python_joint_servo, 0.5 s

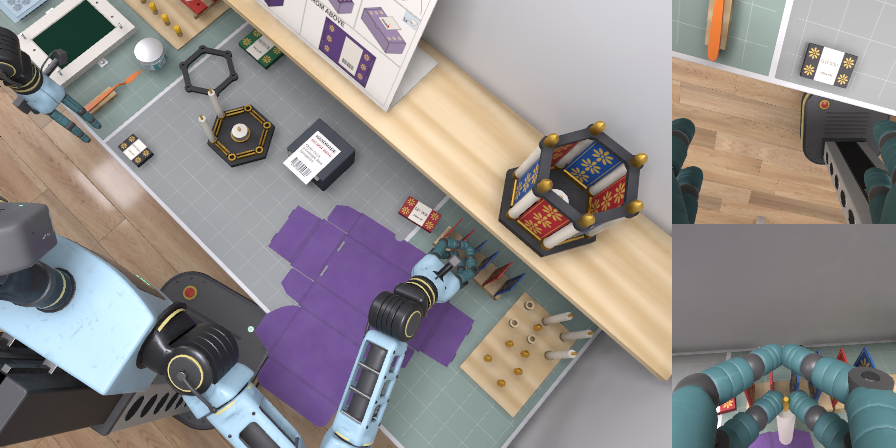R joints 120 117 -110 125 -128 51 -55, 465 -533 217, 82 -27 -50, -31 -95 0, 0, tips 19 -7 130, 19 5 129, -19 10 131, -19 -7 131. L joints 5 92 15 133 -75 103 -45, 326 322 190, 0 0 -100, 0 -100 0, 112, tips 19 66 131, 19 -66 131, -19 -66 131, -19 66 131. Torso joints 628. Base. Camera 162 -431 1154, 24 14 -96, 50 -87 0
right.servo_j([2.101, 2.049, -1.912, 2.181, -2.226, 0.897, -0.964])
right.gripper.move(0.000)
right.move_thumb(0.019, -0.007, 0.130)
right.move_index(0.019, 0.005, 0.129)
right.move_middle(-0.019, 0.010, 0.131)
right.move_ring(-0.019, -0.007, 0.131)
left.servo_j([0.089, 1.607, 0.253, 2.317, -1.307, 1.796, -0.791])
left.gripper.move(0.112)
left.move_thumb(0.019, 0.066, 0.131)
left.move_index(0.019, -0.066, 0.131)
left.move_middle(-0.019, -0.066, 0.131)
left.move_ring(-0.019, 0.066, 0.131)
torso.move(0.628)
base.move(0.000, 0.000, 0.000)

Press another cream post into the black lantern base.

right.servo_j([2.120, 1.765, -1.967, 2.360, -2.348, 1.045, -0.611])
right.move_index(0.019, 0.006, 0.129)
right.move_middle(-0.019, 0.004, 0.129)
right.move_ring(-0.019, -0.001, 0.129)
left.servo_j([0.090, 1.609, 0.255, 2.315, -1.303, 1.796, -0.792])
torso.move(0.627)
